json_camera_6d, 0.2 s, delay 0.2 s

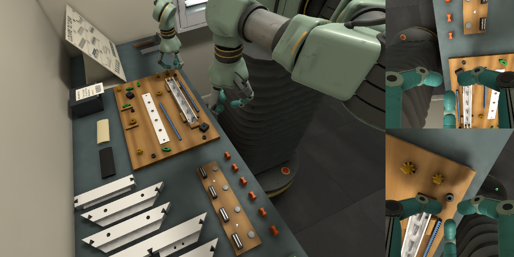R -87 -283 953, 8 64 76, 97 -23 9, 24, tips 0 -20 133, 17 10 133, -17 10 133. L 90 -62 561, 9 64 77, -68 60 -43, 24, tips 0 20 133, 17 -10 133, -17 -10 133. Base. Camera 1368, -8 -64 -77
{"right": {"position": [-0.087, -0.283, 0.953], "rotation": [-0.233, -0.733, 0.639, 0.969, -0.229, 0.091], "gripper": 0.024, "thumb": [0.000, -0.020, 0.133], "index": [0.017, 0.010, 0.133], "middle": [-0.017, 0.010, 0.133]}, "left": {"position": [0.090, -0.062, 0.561], "rotation": [0.731, 0.482, -0.483, -0.677, 0.601, -0.425], "gripper": 0.024, "thumb": [0.000, 0.020, 0.133], "index": [0.017, -0.010, 0.133], "middle": [-0.017, -0.010, 0.133]}, "base": [0.000, 0.000, 0.000]}

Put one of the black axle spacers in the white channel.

{"right": {"position": [-0.087, -0.277, 0.961], "rotation": [-0.233, -0.733, 0.639, 0.969, -0.230, 0.089], "gripper": 0.024, "thumb": [0.000, -0.020, 0.133], "index": [0.017, 0.010, 0.133], "middle": [-0.017, 0.010, 0.133]}, "left": {"position": [0.090, -0.062, 0.561], "rotation": [0.731, 0.483, -0.482, -0.677, 0.601, -0.424], "gripper": 0.024, "thumb": [0.000, 0.020, 0.132], "index": [0.018, -0.010, 0.133], "middle": [-0.018, -0.010, 0.133]}, "base": [0.000, 0.000, 0.000]}
